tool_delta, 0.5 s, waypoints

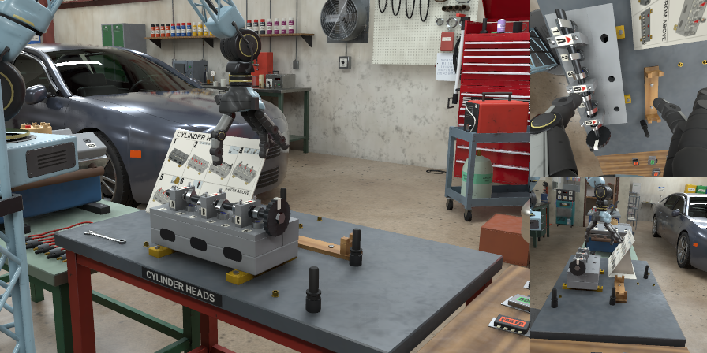R -62 258 1469, 0 100 0, 76 0 64, 125, tips 0 -76 176, 30 125 157, 0 72 178, -30 125 157. Camera 524, 0 21 98, 100 0 0

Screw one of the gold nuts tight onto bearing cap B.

R522638504499500530469t500513500i500500500m500479500r500499500
